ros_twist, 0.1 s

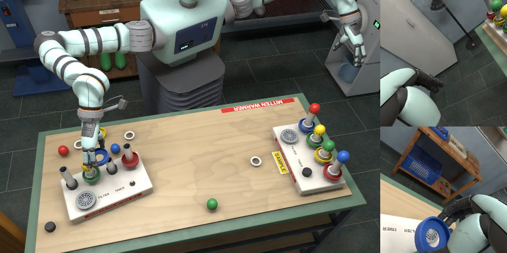R 463 -543 1049, 0 1 -100, 72 -69 0, 49, tips 13 8 105, 21 70 106, 5 70 105. L 553 358 1072, 0 0 -100, -100 0 0, 81, tips 13 10 103, 18 -89 104, 3 -90 105. Base. Camera 1020 -585 1806, -52 33 -79, 53 85 0

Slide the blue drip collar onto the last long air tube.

right_twist: {linear: {x: -0.084, y: -0.219, z: 0.013}, angular: {x: 0.02, y: 0.04, z: -0.26}}
right_gripper: {position: 0.034}
right_thumb: {thumb_x: 0.000, thumb_y: 0.000, thumb_z: 0.000}
right_index: {index_x: 0.000, index_y: 0.000, index_z: 0.000}
right_middle: {middle_x: 0.000, middle_y: 0.000, middle_z: 0.000}
left_twist: {linear: {x: 0.000, y: 0.000, z: 0.000}, angular: {x: 0.00, y: 0.00, z: 0.00}}
left_gripper: {position: 0.081}
left_thumb: {thumb_x: 0.000, thumb_y: 0.000, thumb_z: 0.000}
left_index: {index_x: 0.000, index_y: 0.000, index_z: 0.000}
left_middle: {middle_x: 0.000, middle_y: 0.000, middle_z: 0.000}
cmd_vel: {linear: {x: 0.000, y: 0.000}, angular: {z: 0.00}}
